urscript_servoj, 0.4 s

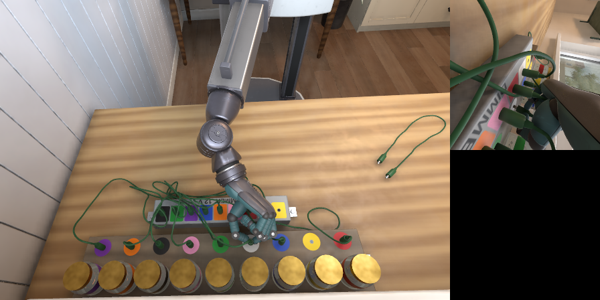R joints 8 76 223 70 -41 -154, 904 -8 52, 86 -11 -50, 13 99 1, 0, tips 16 37 104, 19 57 103, 7 33 70, -8 29 64, -17 31 56. Torso joints 609. Base. Camera 1026 -17 582, -55 -11 -83, -12 99 -5
servoj([0.1438, 1.3343, 0.223, 1.2179, -0.7130, -2.6890])
rq_move(255)
set_thumb([0.016, 0.037, 0.104])
set_index([0.019, 0.057, 0.103])
set_middle([0.007, 0.033, 0.070])
set_ring([-0.008, 0.029, 0.064])
set_little([-0.017, 0.031, 0.056])
set_torso([0.609])
set_base([0.000, 0.000, 0.0000])

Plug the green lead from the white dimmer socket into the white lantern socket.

servoj([0.1435, 1.3305, 0.222, 1.2214, -0.7119, -2.6964])
set_thumb([0.020, 0.057, 0.090])
set_index([0.023, 0.038, 0.088])
set_middle([0.007, 0.033, 0.069])
set_ring([-0.008, 0.029, 0.062])
set_little([-0.017, 0.031, 0.057])
set_base([0.000, 0.000, -0.0001])
